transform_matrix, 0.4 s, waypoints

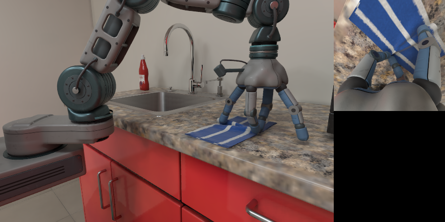R 452 -440 934, -1 1 -100, 100 0 -1, 0, tips 0 -8 158, 97 0 156, 0 8 158, -98 0 156. Camera -50 -664 1096, 65 72 -23, 74 -68 -3
matrix: 0.000 1.000 -0.005 0.452 1.000 0.000 0.005 -0.440 0.005 -0.005 -1.000 0.934; gripper: 0.000; thumb: 0.000 -0.008 0.158; index: 0.097 0.000 0.156; middle: 0.000 0.008 0.158; ring: -0.098 0.000 0.156

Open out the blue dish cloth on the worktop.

matrix: 0.001 1.000 -0.003 0.452 1.000 -0.001 0.001 -0.448 0.001 -0.003 -1.000 0.932; thumb: 0.000 0.009 0.148; middle: 0.000 -0.017 0.141; ring: -0.098 0.000 0.155
